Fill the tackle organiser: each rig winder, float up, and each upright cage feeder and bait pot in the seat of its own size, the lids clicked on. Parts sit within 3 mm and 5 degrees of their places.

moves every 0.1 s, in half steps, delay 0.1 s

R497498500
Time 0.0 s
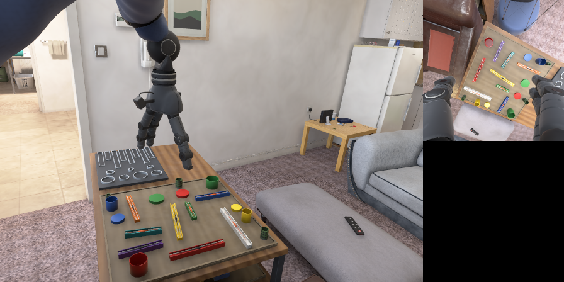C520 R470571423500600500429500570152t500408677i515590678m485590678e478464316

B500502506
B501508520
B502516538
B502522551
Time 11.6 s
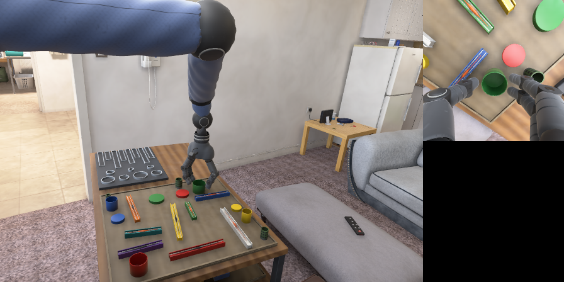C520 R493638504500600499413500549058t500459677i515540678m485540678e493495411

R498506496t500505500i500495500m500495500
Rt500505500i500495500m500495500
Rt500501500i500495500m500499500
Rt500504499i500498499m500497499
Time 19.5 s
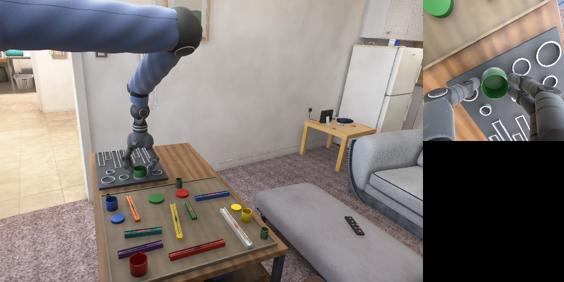C520 R428638527497600501401497512058t500459676i515540678m485540678e475496445

Rt500499500
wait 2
R497484499
R501470497
R511456492500502500500
R528454480500506500500t500504500i500496500m500496500e517474473
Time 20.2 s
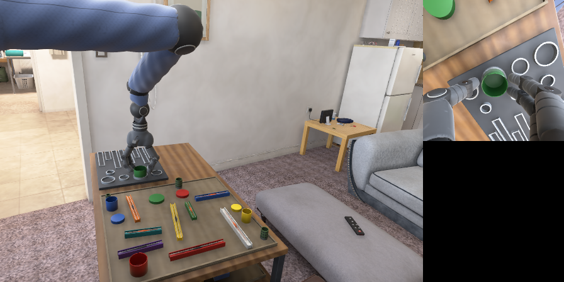C520 R428636527497600501401497512059t500459676i515540678m485540678e475495444

R554470461499508498500i500495500m500495500e528480455
R574486448499510498500t500505500i500495500m500495500e537492439
R587498441498512501500t500504500i500495500m500495500e544498426
R587496441500514500500t500502500i500498500m500498500e539498426
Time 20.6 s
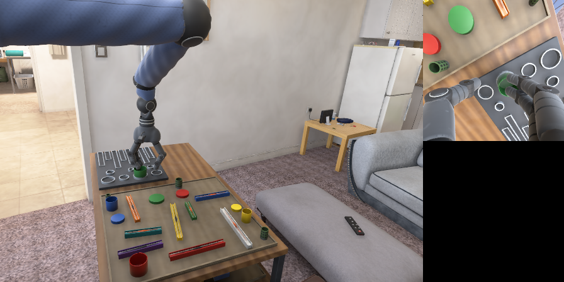C520 R439630519498600501402498517051t500462676i515536678m485536678e482490434

R588498441499514498500t500506499i500496499m500495499e536498428
R584498441499512498500t500502500i500499500m500498500
R588494441499512498500t500505499i500495499m500495499
R587498439497512499500t500499501i500500501m500501501
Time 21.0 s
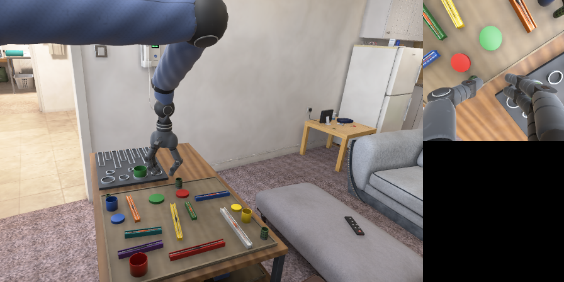C520 R458629507498600501404498527042t500467676i515532678m485531678e490489418

R588496441499512498500e523500433
R587498442499512498500e521498434
R585496442499512498500t500499500i500501500m500501500e519502435
R587496441499512498500e515500440
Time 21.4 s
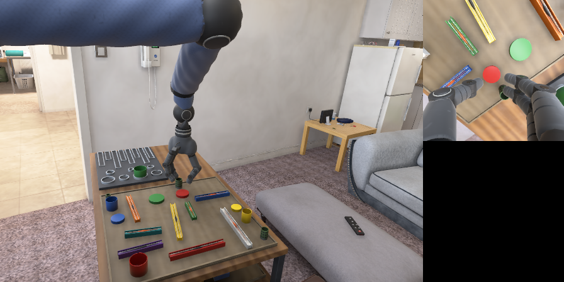C520 R478630495498600501406498535043t500467677i515532678m485532679e496489402

R588498441499514498500e512502443
R587496441499514498500e513510440
R587496441499512498500e513530436
R587500439499512498500
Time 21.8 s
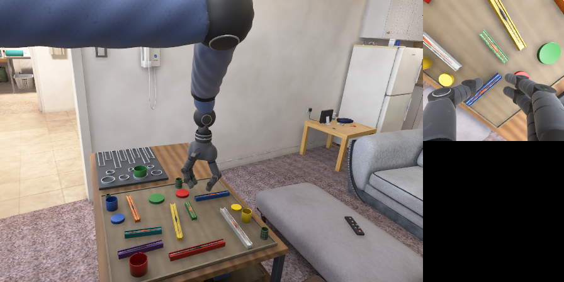C520 R497629483499600501410499544043t500466677i515532678m485532678e499488388

R589500438499512498500
R588492443499512498500
R585496442499512498500
R583496443499512498500e504502466
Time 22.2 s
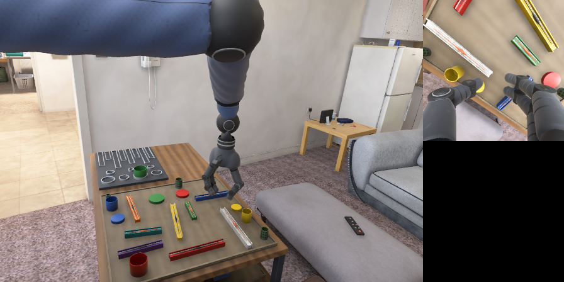C520 R516630470499600500415499552043t500466677i515532678m485532678e501492375

R574498448499512498500e503500476
R559500459501510497500
R541506471
R524510482499502498500
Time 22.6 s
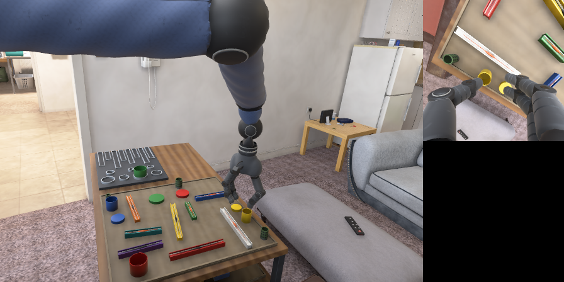C520 R533630459499600500419499559043t500466677i515532678m485532678e502493368

R510508493
R501506497
hold
hold
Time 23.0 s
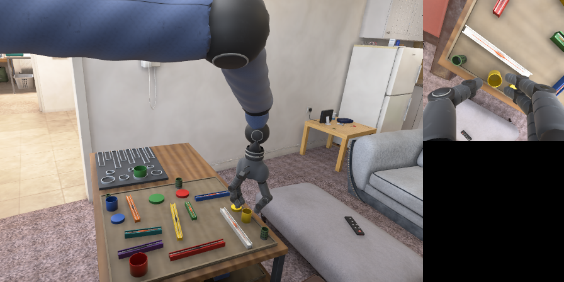C520 R537633457500600500420500560043t500466677i515532678m485532678e502494367

hold
R497506499
R499514498
R499520498
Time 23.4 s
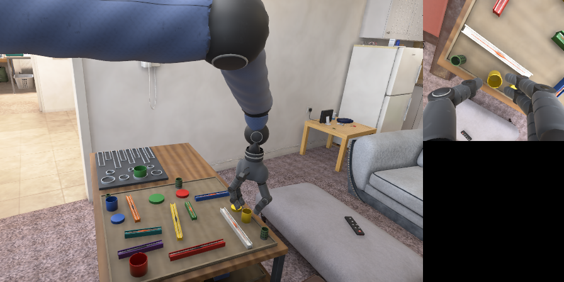C520 R537634457500600500420500560043t500466677i515532678m485532678e502494367

R497522499t500504500i500495500m500495500
R497518499t500505500m500494500
R497514499t500505500i500495500m500494500
R497508499t500505500i500495500m500494500
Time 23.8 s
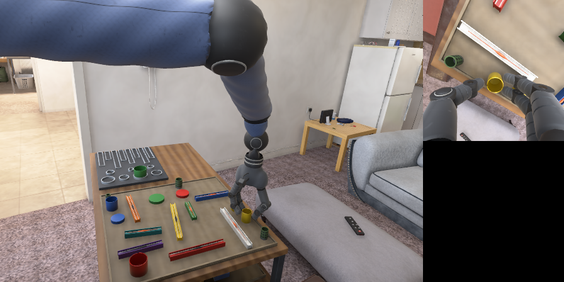C520 R537639457500600500420500560035t500470677i515528678m485528678e502497369

R497504499t500505500i500495500m500494500
Rt500505500i500495500m500494500
Rt500499500i500494500m500499500
Rt500503499i500498499m500497499
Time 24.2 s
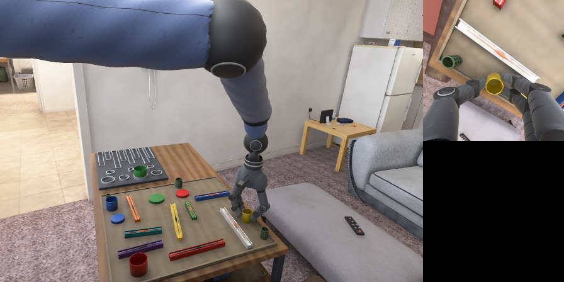C520 R537640457500600500420500560027t500474677i515524678m485523679e502498370

Rt500507498i500496498m500494498
Rt500511496i500495497m500492497
Rt500508497i500495498m500494498
R497492499t500508498m500493498
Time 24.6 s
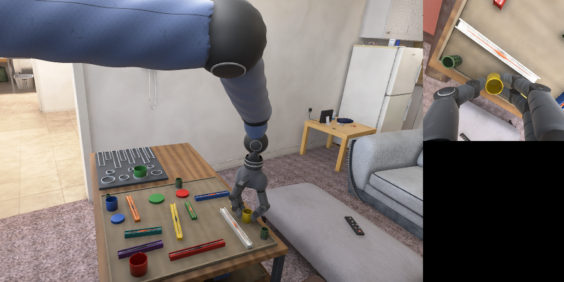C520 R537640457500600500420500560025t500475676i515523678m485522678e501498370

R496482500t500508498i500494499
R492468502
R478456510e501482502
R458452518t500509497i500494498e500478504
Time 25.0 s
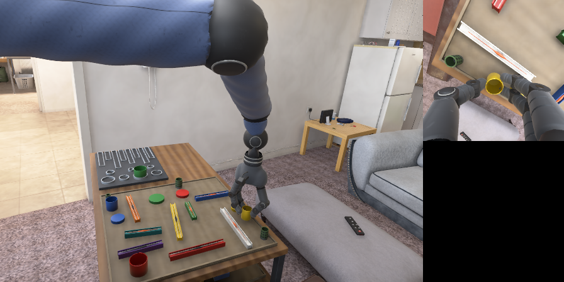C520 R536636457500600500420500560025t500475676i515523678m485522678e502497368

R434454534e498484517
R416464541t500510497i500493498m500492497e499488523
R405474547t500511497m500491497
R403482548
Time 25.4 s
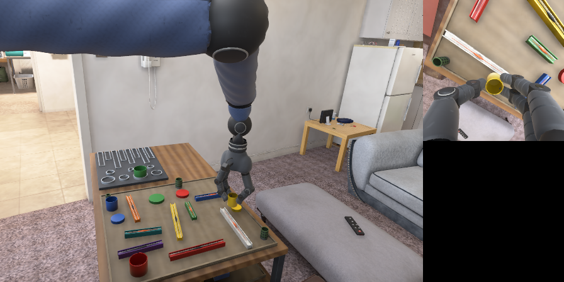C520 R521628465500600500420500560025t500475676i515523678m485522678e501492369

R401488547
R401490549e496500548
R403494548e492498557
R400494550
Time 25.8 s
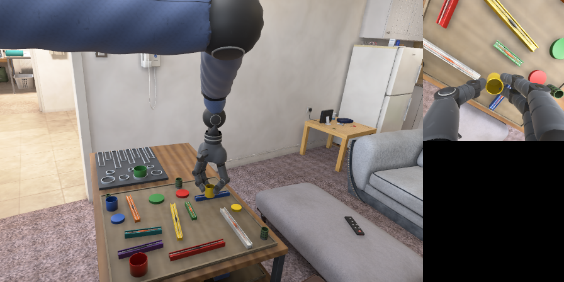C520 R501626475500600500420501560025t500475677i515523678m485522678e501491377

R402496546
R403492548
R401498547e487504568
R401498549e485502569
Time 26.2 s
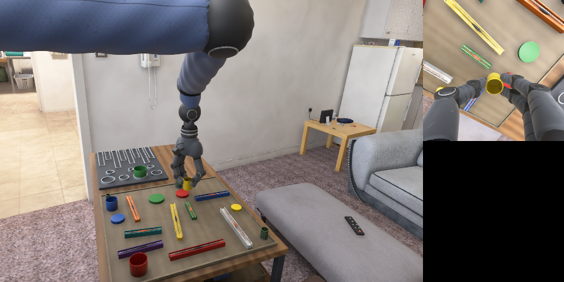C520 R480626485500600500420501560025t500475677i515523678m485522678e499492389

R402496551e482508571
R402500546e478512573
R403494548
R401496547499500503500
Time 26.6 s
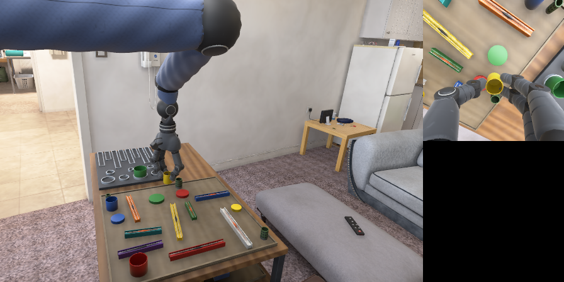C520 R460626496501600499420501560025t500475677i515523678m485522678e495492404

R399498548
R401496549e469508576
R403498548e463506579
R403498548e461510578
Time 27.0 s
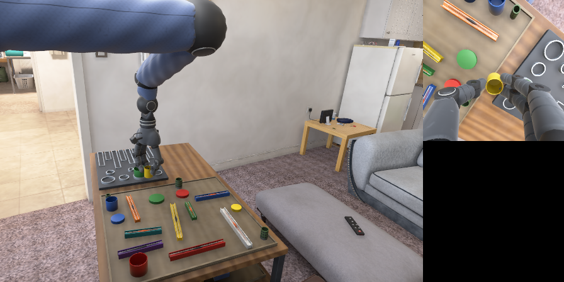C520 R439626506500600499420500560025t500475677i515523678m485522678e489494421

R401500549e458516578
R406506544e458516573
R417510541
R435516531
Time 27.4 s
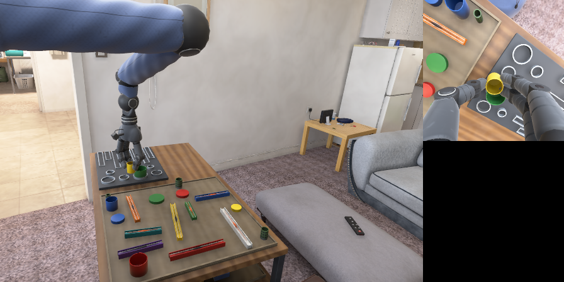C520 R419627516500600499420500560025t500475677i515523678m485522678e480496438

R456522519
R476524511
R490518503
R495510498
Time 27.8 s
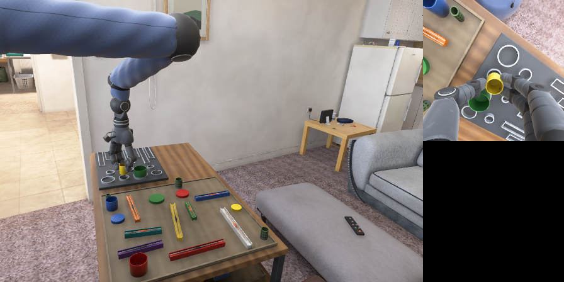C520 R412632520499600499420500560024t500475677i515523678m485522678e474500446

R497506499
R497502499
R497500499
hold
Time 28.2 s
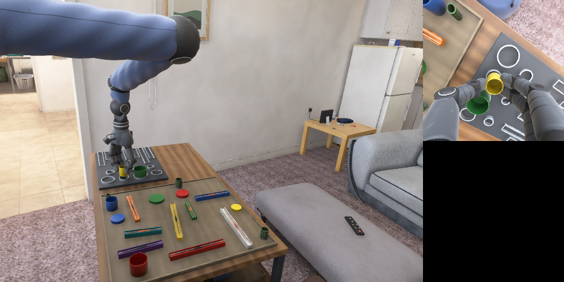C520 R411634520499600499420500560024t500475677i515523678m485522678e474502446

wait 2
R498502496
R498506496
R498510496
R497512499
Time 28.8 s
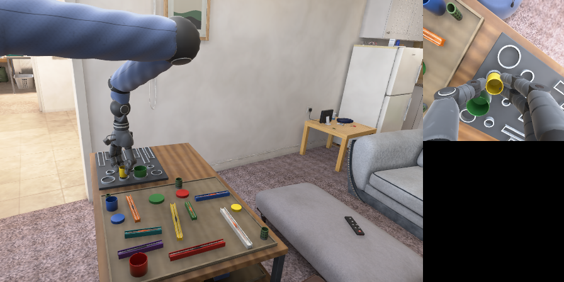C520 R412635520499600499420500560024t500475677i515523678m485522678e474502446

R498512501
R498510501
R499506498
hold
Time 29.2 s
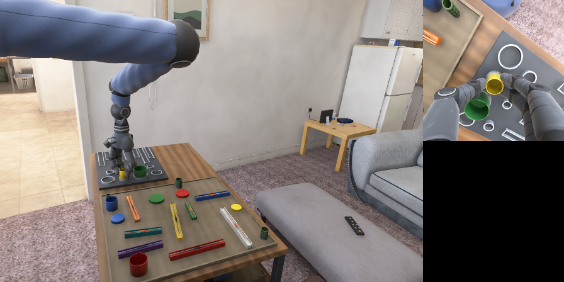C520 R412638520499600499420500560024t500475677i515523678m485522678e473504446

R497498499
hold
R497498499
hold
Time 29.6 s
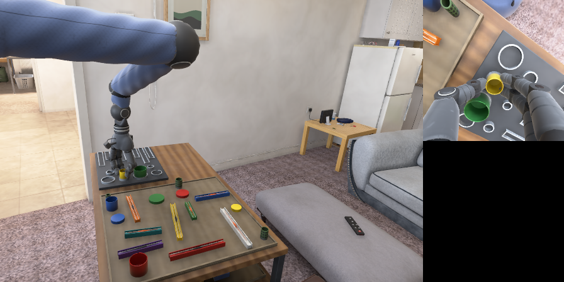C520 R412638520499600499420500560024t500475677i515523678m485522678e473505446

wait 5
Rt500506498i500496499m500496499
Rt500499500i500499500m500499500
Rt500498500i500501500m500501500
Rt500497500i500503500m500503500
Rt500497500i500504500m500504500
Rt500496500i500505500m500505500
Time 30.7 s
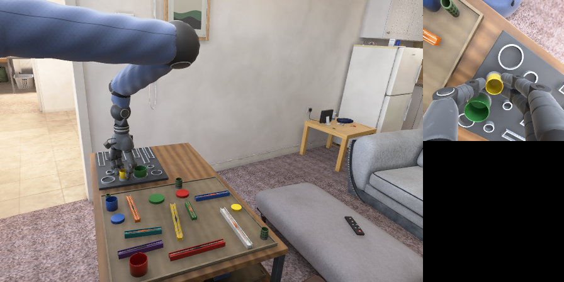C520 R412638520499600499420500560030t500472677i515525678m485525678e474505446

R497498499t500498500
hold
hold
hold
R497484499
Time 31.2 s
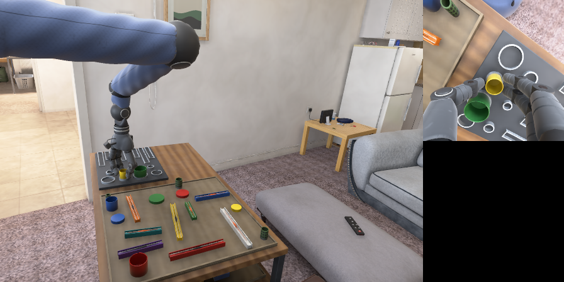C520 R412639520499600499420500560037t500470677i515529678m485529679e474505446

R498470496e502482499
R503456485e511472487
R510452467500496500500t500496500i500503500m500503500e522468470
R520462437500494500500t500490500i500510500m500510500
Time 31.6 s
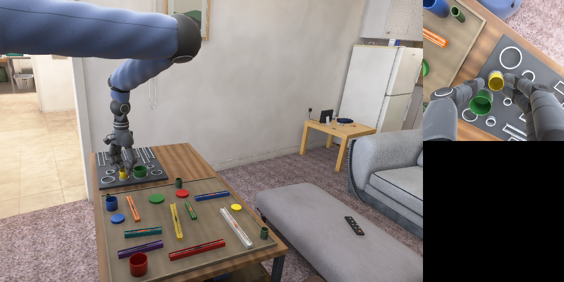C520 R412633518500600499420500560037t500470677i515529678m485529679e475501445

R528476414500492500500
R533492398500490500500
R535494397498490501500
R531496399497492499500
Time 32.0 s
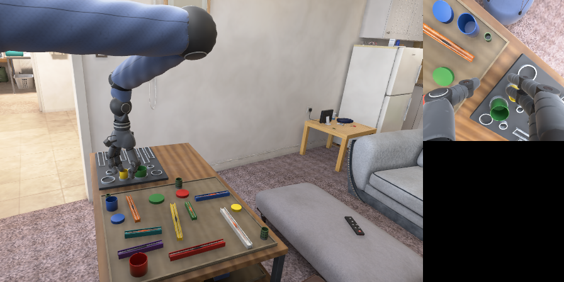C520 R419628499500600500416500554056t500460677i515539678m485539679e484497430

R531498399497492499500
R531498399500490500500e536490407
R533498398500490500500e535490401
R533496398500490500500e532496396
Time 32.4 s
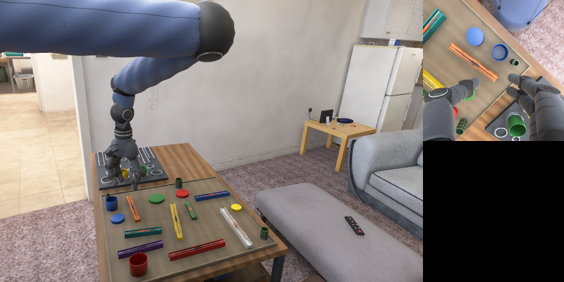C520 R427628478500600500412500548057t500460677i515539678m485539679e493496411

R533496398498492501500e528500393
R533498398497492499500e524502389
R532496400499490498500e520504387
R533498398499490498500e516506380
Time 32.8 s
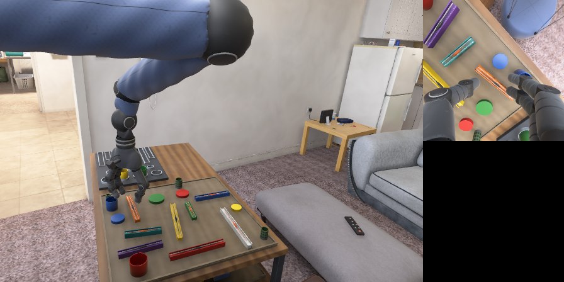C520 R435628456500600500409500542057t500460677i515539678m485539679e499495388

R532498396500492500500e512504371
R534498399500492500500
R534496399500490500500
R533498398497490499500
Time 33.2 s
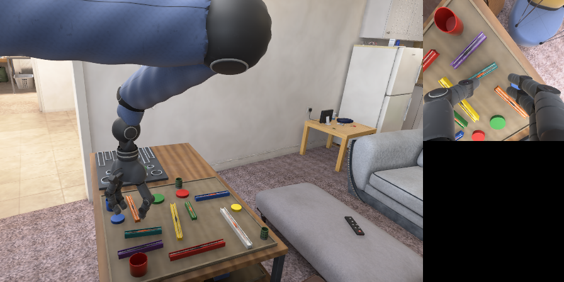C520 R443628434500600500407500536057t500460677i515539678m485539679e502496361

R531498399499492498500
R531500401499492498500
R531502401500490500500
R527502412500492500500
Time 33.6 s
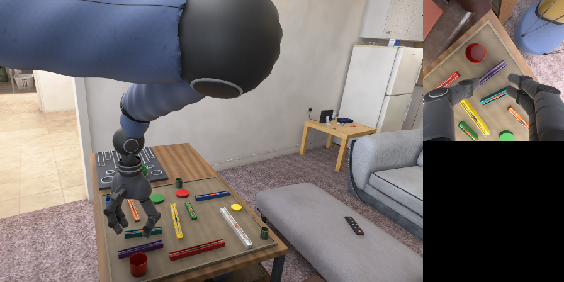C520 R450628413500600500404500529057t500460677i515539678m485539679e498498331

R523502426499494498500
R516504450
R510508467497498499500
R503506485
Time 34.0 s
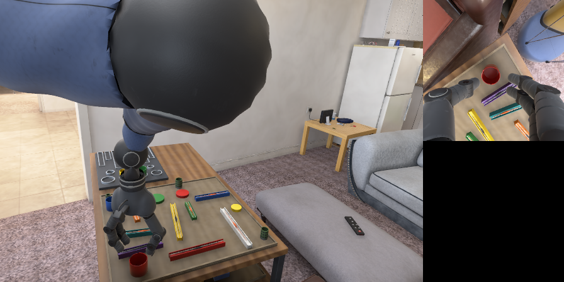C520 R455630399500600500403500525057t500460677i515539678m485539679e491501308

R500504496
R499502498
R497500499
hold
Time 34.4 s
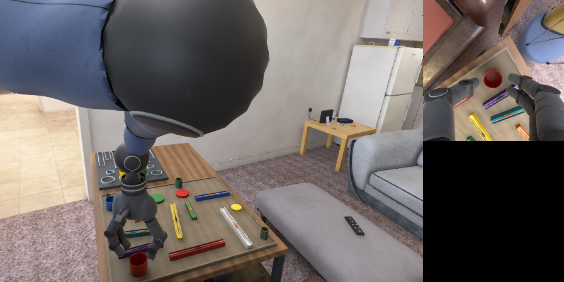C520 R456631398500600500403500525057t500460677i515539678m485539679e490501307

R497498499
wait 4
R500510500
R504524500
R504530500
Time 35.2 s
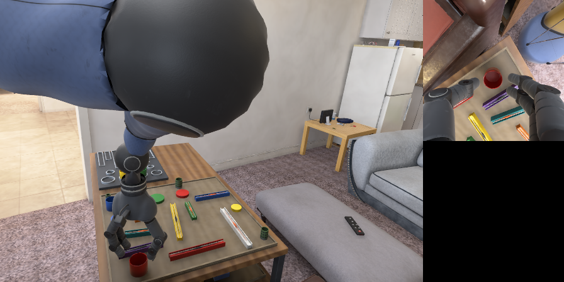C520 R456632398500600500403500525057t500460677i515539678m485539679e491501307

R500526500t500505500i500495500m500495500
R496520497502500499500i500494500m500494500
R496514500t500505500m500494500
R497508499t500506500i500494500m500494500
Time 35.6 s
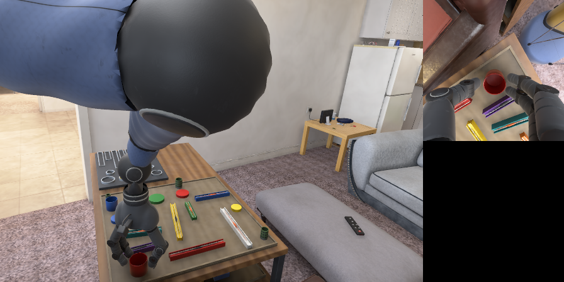C520 R457639398500600499403500525050t500463677i515536678m485536679e492502310

R497504499t500506500i500494500m500494500
R497500499t500506500i500494500m500494500
Rt500502499i500499499m500498499
Rt500505498i500496498m500496498
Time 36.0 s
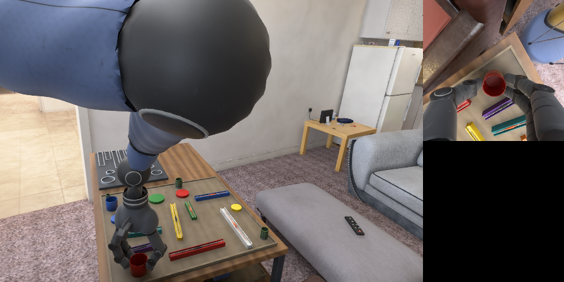C520 R457640398500600500403500525040t500468677i515530679m485530679e492502310

Rt500510497i500493498m500493498
Rt500512497i500491498m500491498
hold
R497494499m500491498
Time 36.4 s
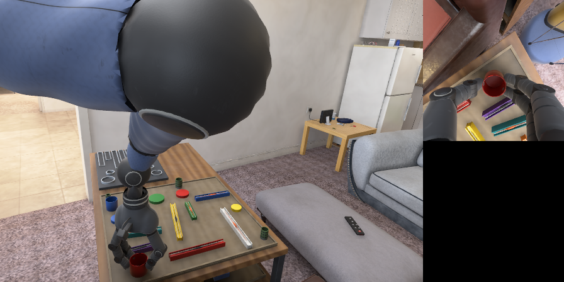C520 R457640398500600500403500525038t500469677i515530678m485530678e492503310

R496482502500498500500
R494470506500494500500
R486458521500488500500
R478454539500482500500
